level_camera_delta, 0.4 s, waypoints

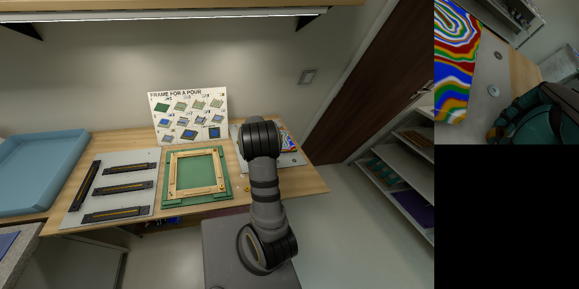R 260 626 435, 0 100 0, 93 0 -37, 11, tips 12 26 104, 18 49 106, 3 50 105. Base. Head -9 49. Camera 655, 0 75 66, 100 0 0

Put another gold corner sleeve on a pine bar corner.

R491441501500490500489t501508498i499493498m500498499 B500500500 E500499
